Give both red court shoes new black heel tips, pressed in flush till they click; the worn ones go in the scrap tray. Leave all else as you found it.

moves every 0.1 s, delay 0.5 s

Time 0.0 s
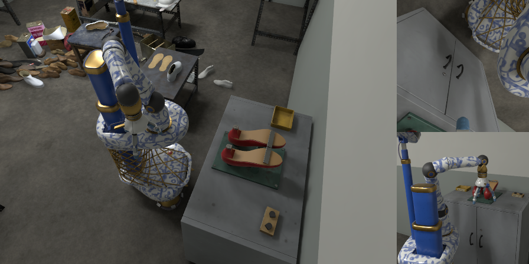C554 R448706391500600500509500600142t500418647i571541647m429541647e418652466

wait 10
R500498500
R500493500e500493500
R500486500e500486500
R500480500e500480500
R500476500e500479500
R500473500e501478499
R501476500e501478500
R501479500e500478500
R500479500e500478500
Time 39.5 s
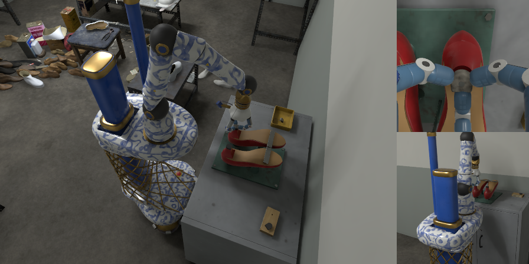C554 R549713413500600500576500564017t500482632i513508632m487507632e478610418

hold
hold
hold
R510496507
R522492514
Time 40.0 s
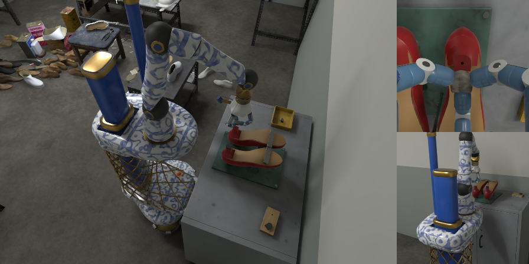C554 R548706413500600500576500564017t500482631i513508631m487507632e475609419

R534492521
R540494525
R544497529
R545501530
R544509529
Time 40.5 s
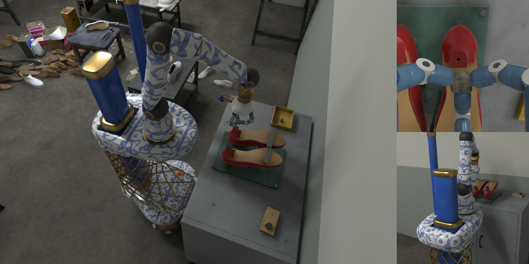C554 R551705415500600500576500564017t500482631i513508631m487507632e476610419

R542517527
R541522527
R540525526
R540526526
R540526526
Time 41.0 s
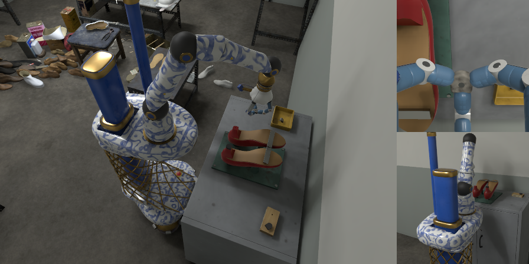C554 R572704429499600500576501564017t500482631i513508631m487507632e494615416

R539525525
R536523523i480487483
R530519519
R523515515
R513508509
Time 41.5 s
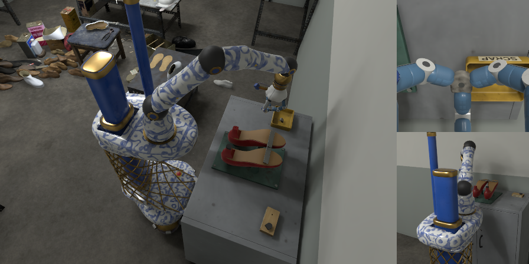C554 R593716443498600500576501565017t500482631i513508631m487507632e517629420

R506503503
hold
hold
hold
hold
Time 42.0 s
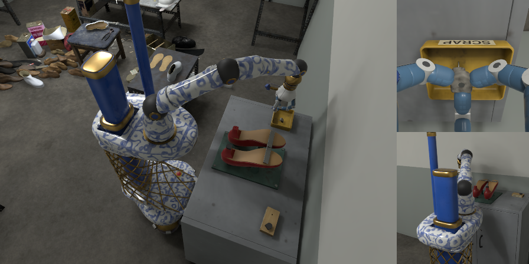C554 R609726454499600500576501565017t500482631i513508631m487507632e532648428

R506507504
R512516509
R513524510
R509525507
R505522503
R502517501t500512493i484489488m517492487
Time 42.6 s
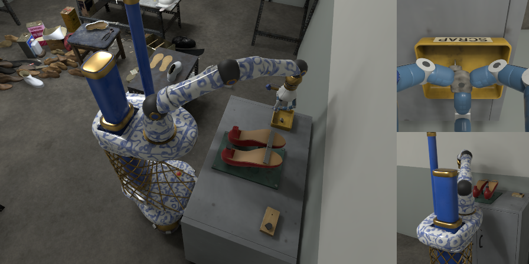C554 R609726454500600500576500565017t500482631i513508631m487507632e533649428

R500509500t500504498i494496497m506497497
Rt500499500i499500500m500500501
R500500499t500499500i500500499m499500500
Rt500498499i501500499m499501499
Rt500498499i501501499m499501499
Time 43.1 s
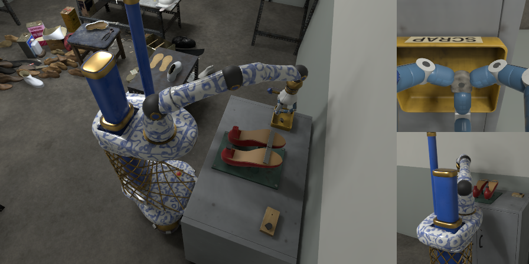C554 R614737457499600500576500565017t500482631i513508631m487507632e538660432

Rt500497499i503502499m497502499
Rt500497500
Rt500499500i503502500m496502500
Rt500501501i502501501
Rt500501501i502500501m498501501
